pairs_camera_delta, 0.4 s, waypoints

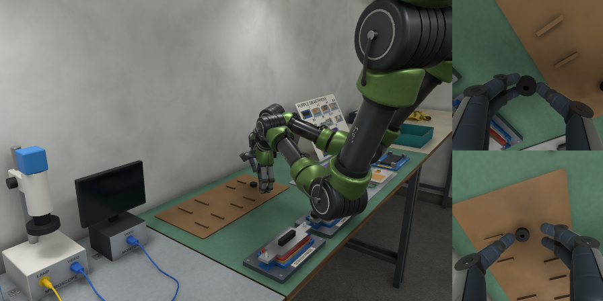R 131 77 1405, 4 96 27, 62 18 -76, 38, tips 0 -28 145, 12 27 147, -12 27 147. L 128 124 1227, 2 96 27, -20 -26 94, 21, tips 0 19 145, 12 -19 147, -12 -18 146. Base. Camera 569, -1 -95 -30

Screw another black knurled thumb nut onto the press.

R: position x=-26 y=+5 z=-2 rotation rx=+0.0 ry=-2.0 rz=-0.1 grip=-1 thumb thumb_x=+0 thumb_y=-1 thumb_z=+0 index index_x=+0 index_y=+0 index_z=+0 middle middle_x=+0 middle_y=+0 middle_z=+0 | L: position x=-14 y=+44 z=-157 rotation rx=-0.6 ry=-9.4 rz=-2.9 grip=-15 thumb thumb_x=+0 thumb_y=-11 thumb_z=-3 index index_x=+0 index_y=+10 index_z=-3 middle middle_x=+0 middle_y=+7 middle_z=-2 | base forward=+0 left=+0 turn_left=+0.0
